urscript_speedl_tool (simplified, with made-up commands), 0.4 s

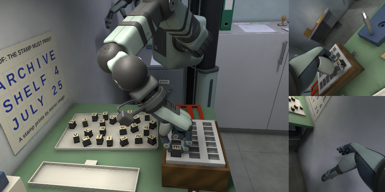R -136 175 1072, 0 100 0, -93 0 -36, 81, tips 13 -10 103, 18 89 104, 3 90 105, -11 90 102. L 56 333 368, -2 100 -1, -99 -2 11, 5, tips 14 -28 103, 13 -52 105, 5 -38 53, -9 -36 47. Base. Camera 425, -2 47 88, 100 5 0

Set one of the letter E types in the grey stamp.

right: speedl(in_tool([0.000, 0.001, 0.000, 0.00, 0.00, 0.00]), a=5)
right: rq_move(0)
right: set_thumb([0.000, 0.000, 0.000])
right: set_index([0.000, 0.000, 0.000])
right: set_middle([0.000, 0.000, 0.000])
right: set_ring([0.000, 0.000, 0.000])
left: speedl(in_tool([0.003, -0.001, 0.005, 0.00, 0.00, 0.00]), a=5)
left: rq_move(255)
left: set_thumb([-0.002, -0.002, 0.002])
left: set_index([0.001, 0.005, 0.000])
left: set_middle([0.000, 0.000, 0.000])
left: set_ring([0.000, 0.000, 0.000])
set_base([0.000, 0.000, 0.000])
